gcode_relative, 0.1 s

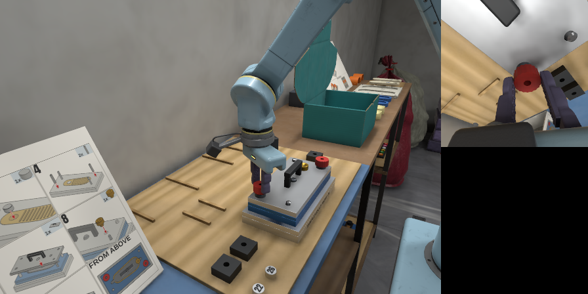R 463 74 106, 0 0 -100, -85 53 0, 30. Camera 194 570 432, 54 -74 -40, -82 -57 -5

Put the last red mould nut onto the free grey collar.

G91 G1 X0.0 Y0.0 Z0.0 A0.0 B0.0 C0.0 S22.3
